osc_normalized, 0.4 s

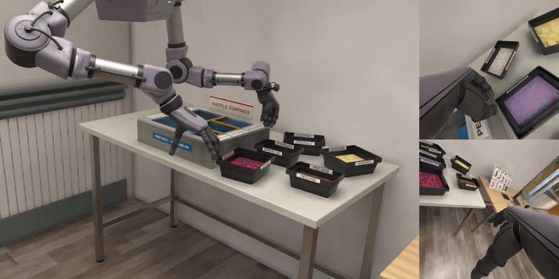R 269 -280 1014, 0 -1 -100, 97 25 0, 96, tips 15 -12 123, 26 105 124, 5 106 125, -16 106 122, -40 102 103. L 416 350 937, -10 -23 -97, -46 -85 24, 17, tips 15 -32 124, 22 -64 125, 5 -64 125, -12 -66 122, -32 -66 109. Base. Camera 560 -1374 1427, -21 93 -31, 97 23 4

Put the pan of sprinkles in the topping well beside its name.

[0.000, 0.000, 0.000, 0.000, 0.000, 0.000, -1.00, 0.000, 0.000, 0.000, 0.000, 0.000, 0.000, 0.000, 0.000, 0.000, 0.000, 0.000, 0.000, 0.000, 0.000, 0.000, 0.416, -0.088, -0.143, -0.136, 0.096, 0.055, 0.56, 0.000, 0.031, 0.000, -0.001, -0.011, 0.005, 0.000, -0.009, 0.003, 0.000, 0.000, 0.000, 0.000, 0.000, 0.000, 0.000, 0.000, 0.000]
